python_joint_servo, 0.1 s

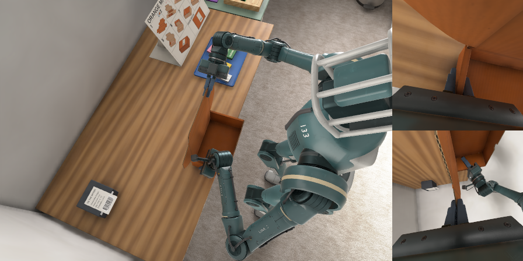R joints 57 29 -35 97 99 -79 140, 480 -30 273, -1 87 -50, -100 -4 -5, 2. L joints 31 43 -50 124 31 -93 59, 424 181 26, 41 1 -91, 3 -100 0, 9. Torso joints 373. Base. Camera 266 474 1171, 20 -35 -91, -93 -37 -6
right.servo_j([0.986, 0.504, -0.611, 1.697, 1.733, -1.385, 2.436])
right.gripper.move(0.002)
left.servo_j([0.534, 0.743, -0.866, 2.162, 0.541, -1.620, 1.034])
left.gripper.move(0.009)
torso.move(0.373)
base.move(0.000, 0.000, 0.000)

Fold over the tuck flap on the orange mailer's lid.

right.servo_j([0.916, 0.551, -0.589, 1.844, 1.624, -1.280, 2.315])
right.gripper.move(0.000)
left.servo_j([0.515, 0.749, -0.879, 2.152, 0.514, -1.586, 1.034])
left.gripper.move(0.008)
